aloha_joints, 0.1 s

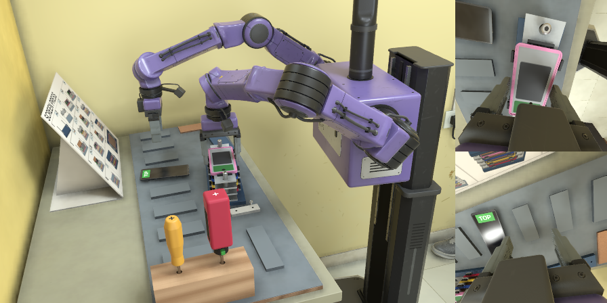R joints 134 -6 4 62 26 -86 32, 623 -180 104, 0 0 -100, -1 -100 0, 76. L joints 130 19 64 101 -28 -90 3, 440 22 98, 0 0 -100, -100 3 0, 77. Torso joints 655. Base. Camera 514 1118 662, -7 -89 -45, -99 11 -6
[2.262, 0.338, 1.121, 1.762, -0.489, -1.563, 0.052, 0.82, 2.347, -0.097, 0.066, 1.080, 0.458, -1.496, 0.555, 0.81, 0.655, 0.000, 0.000, 0.000]

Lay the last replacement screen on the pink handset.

[2.265, 0.340, 1.122, 1.764, -0.487, -1.564, 0.053, 0.91, 2.347, -0.098, 0.066, 1.081, 0.458, -1.496, 0.556, 0.81, 0.655, 0.000, 0.000, 0.000]
